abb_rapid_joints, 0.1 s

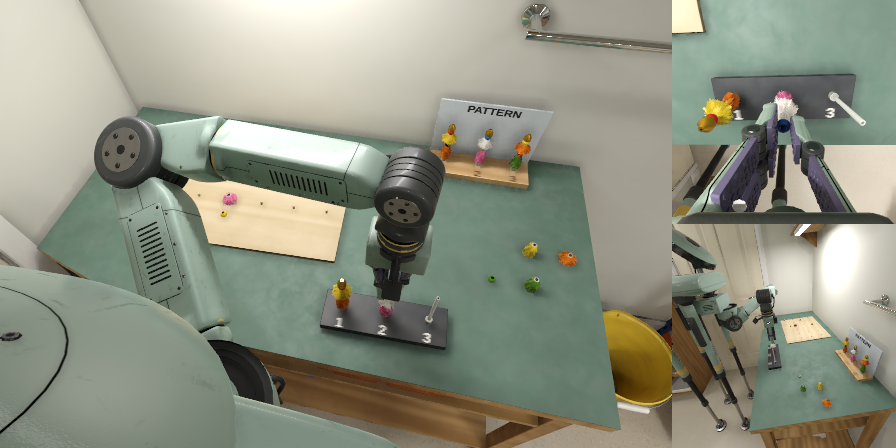R joints -42 108 65 134 60 95 82, 486 -157 137, 1 0 -100, 0 -100 0, 12. Torso joints 575. Base. Camera 178 -151 738, 56 15 -82, 22 -97 -2
MoveAbsJ [-41.6,107.6,65.2,133.8,60.5,94.7,82.5], vmax, fine, tool0;
g_MoveTo 12.0;
Set_torso [575.3];
Set_base [0.0,0.0,0.0];

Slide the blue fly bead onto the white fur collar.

MoveAbsJ [-41.5,106.8,66.9,134.9,62.2,93.7,82.1], vmax, fine, tool0;
g_MoveTo 0.0;
Set_base [0.1,0.0,0.0];
